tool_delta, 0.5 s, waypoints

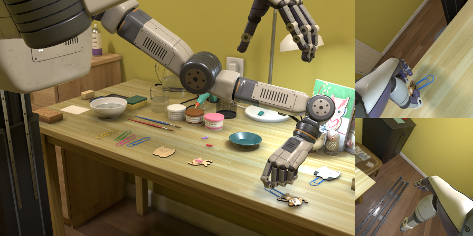R 167 142 717, 0 100 0, 86 0 -50, 96, tips 15 -12 123, 21 106 124, 4 106 125, -13 107 122, -28 104 102. L 262 548 954, 0 100 0, 84 0 55, 24, tips 17 -20 106, 17 -74 107, 6 -44 74, -10 -40 66, -22 -39 60. Base. Camera 573, 0 35 94, 100 0 0

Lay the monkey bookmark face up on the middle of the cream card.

R500500500 L502500530500500501494t500498500i500506500m500500499r500500499l501500500 B500500500
